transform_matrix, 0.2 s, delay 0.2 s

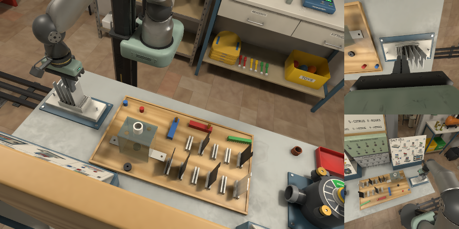R -113 -476 148, 2 0 -100, -100 2 -2, 1. Base. Camera 296 -895 757, -7 59 -81, 95 28 13
matrix: -0.020 -1.000 0.021 -0.113 -1.000 0.020 -0.003 -0.476 0.003 -0.022 -1.000 0.148; gripper: 0.001
base: 0.000 0.000 0.000

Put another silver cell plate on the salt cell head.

matrix: -0.020 -1.000 0.021 -0.113 -1.000 0.020 -0.004 -0.476 0.003 -0.021 -1.000 0.139; gripper: 0.000
